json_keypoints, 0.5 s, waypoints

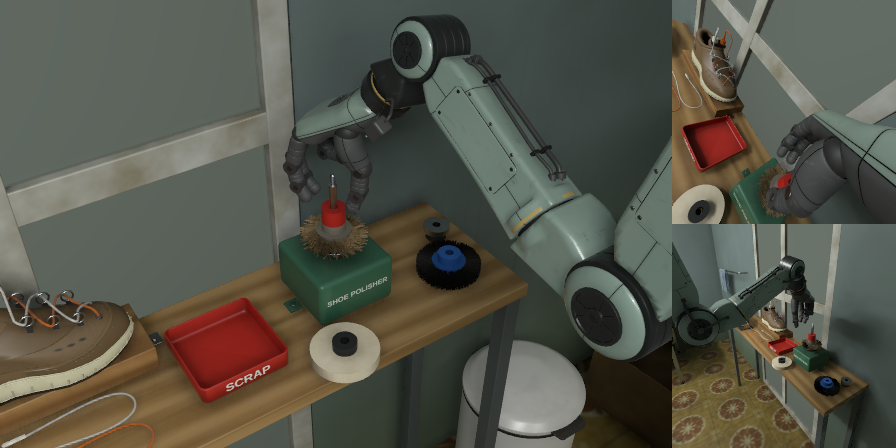R 592 50 225, 0 1 -100, 92 40 0, 48, tips 19 22 149, 30 89 150, 8 90 150, -13 48 80. Camera -111 525 827, 65 -45 -61, -58 -82 -2
{"arm": {"points": [591.6, 49.7, 344.8, 560.4, 36.9, 224.8, 622.7, 63.8, 224.9], "thumb": [19.0, 22.3, 148.8], "index": [30.4, 89.1, 149.6], "middle": [8.1, 89.6, 149.8], "ring": [-13.2, 48.2, 79.5]}}

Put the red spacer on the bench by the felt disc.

{"arm": {"points": [639.3, 14.1, 342.6, 605.6, 10.3, 222.5, 673.4, 18.0, 222.7], "thumb": [19.2, 22.5, 148.8], "ring": [-13.3, 48.2, 79.6]}}
